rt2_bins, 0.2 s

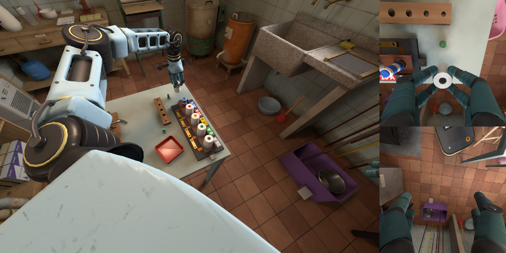R 388 -321 255, 0 0 -100, 38 93 0, 112, tips 19 -66 131, 19 66 131, -19 66 131, -19 -66 131. L 544 431 93, 0 0 -100, 50 87 0, 17, tips 19 16 130, 19 -17 130, -19 -16 130, -19 15 130. Base. Head 35 57. Camera 111 40 548, 44 31 -84, 57 -82 0

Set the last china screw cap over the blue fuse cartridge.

0 128 128 128 128 128 128 0 128 128 128 128 128 128 128 128 128 128 128 128 128 128 128 128 128 128 251 128 127 127 128 129 127 128 130 127 128 127 127 128 128 128 128 128
